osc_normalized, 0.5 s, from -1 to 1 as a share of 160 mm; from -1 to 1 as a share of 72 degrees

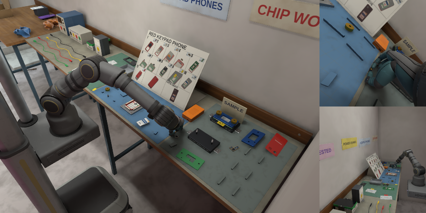R 385 -405 -3, 0 7 -100, 100 3 0, 5, tips 15 26 90, 16 50 91, 6 36 56. Base. Camera -145 -841 704, 54 55 -63, 72 -70 1

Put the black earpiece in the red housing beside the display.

[0.031, 0.119, 0.234, 0.000, 0.000, -0.150, 1.00, 0.000, 0.000, 0.000, 0.000, 0.000, 0.000, 0.000, 0.007, -0.009, 0.000, 0.000, 0.000]
